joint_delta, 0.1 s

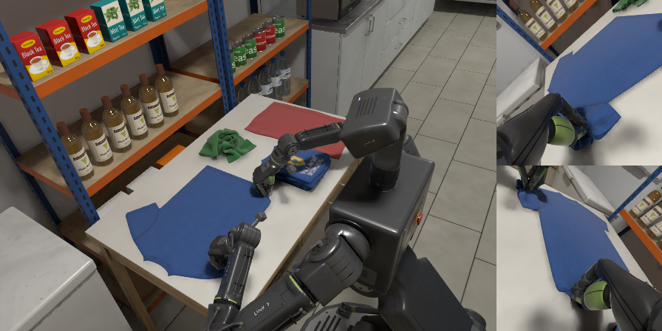R joints 59 49 -68 109 64 -58 12, 478 -135 838, -1 -1 -100, 70 71 -1, 0, tips 16 42 125, 22 49 125, 5 51 126, -12 47 122, -27 49 110. L joints 48 56 -62 134 32 -86 69, 410 193 852, 1 1 -100, -100 -1 -1, 0, tips 15 -41 124, 22 -48 125, 7 -50 126, -12 -47 122, -28 -49 109. Torso joints 373. Base. Camera -157 721 1872, 49 -59 -64, -82 -57 -10

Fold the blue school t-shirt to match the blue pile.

R514493505487523485490500t504536481i496480490m500489494r500500500l500500500 L536488522484553476478500t505466482i497520489m498512494r500500500l500500500
